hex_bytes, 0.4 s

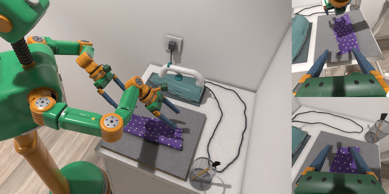R 121 757 573, 71 68 -16, -22 0 -98, 69. L -97 749 665, 64 70 -32, -45 0 -89, 80. Camera 853, 0 74 67, 100 0 0

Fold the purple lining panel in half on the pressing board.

81380A7BD800800800000800800801800800800000
